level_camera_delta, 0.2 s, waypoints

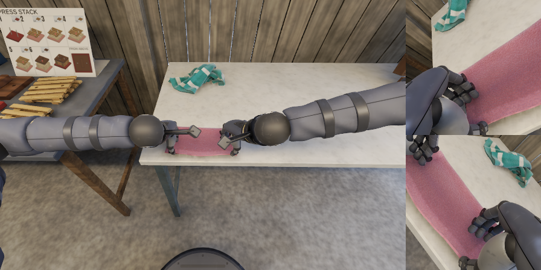R 87 451 346, -4 100 4, -37 -5 93, 38, tips 15 20 124, 21 73 125, 4 74 125, -13 73 122, -28 76 109. L -101 462 360, 3 100 3, 0 3 -100, 38, tips 15 -20 124, 21 -73 125, 4 -74 126, -12 -74 122, -27 -76 109. Base. Head 0 49. Camera 486, 0 75 66, 100 0 0

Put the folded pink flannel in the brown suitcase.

R499514500500494500499t500500500i500500500m500500500r501500499l500500500 L500508500500500500501t500500500i500500500m500500500r500500500l500500500 B500500500
